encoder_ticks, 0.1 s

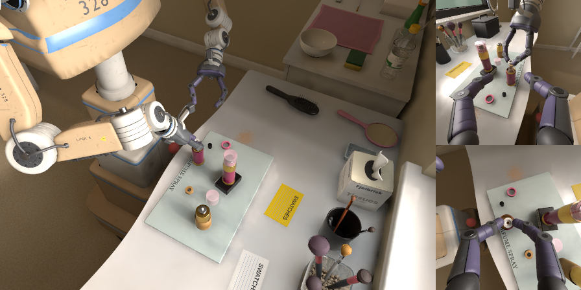R joints 26 22 -42 99 -66 -39 138, 354 -63 124, 20 52 -83, 93 -37 0, 13, tips 0 -16 145, 0 14 145. L joints 17 43 -61 103 -16 5 120, 323 55 171, 31 -89 -34, -94 -33 0, 55, tips 0 37 146, 0 -35 147. Torso joints 605. Base. Camera 671 -538 839, -28 54 -79, 88 47 1
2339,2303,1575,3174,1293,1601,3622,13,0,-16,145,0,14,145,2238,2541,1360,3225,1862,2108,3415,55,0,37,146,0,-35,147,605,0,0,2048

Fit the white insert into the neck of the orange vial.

2341,2297,1569,3161,1297,1608,3605,1,0,-5,141,0,-1,139,2238,2542,1360,3225,1862,2108,3415,56,0,37,146,0,-36,146,605,0,0,2048
